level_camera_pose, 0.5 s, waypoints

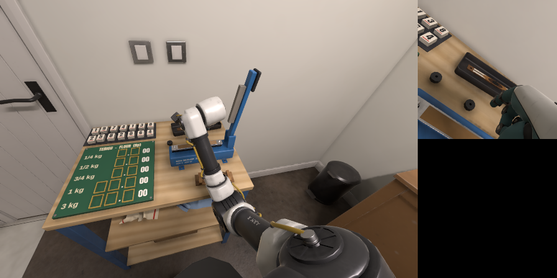R -23 433 492, -2 100 1, -24 -2 97, 71, tips 15 -12 123, 16 105 123, 6 43 78, -10 40 66, -21 39 59. Base. Head -35 37. Camera 555, 4 67 75, 100 -5 0
R494608373498600501476498597071t500500500i500500500m500500500r500500500l500500500 B500500500 E500500

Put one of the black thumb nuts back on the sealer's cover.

R492607374498600501475499597046t500517502i499481502m500501496
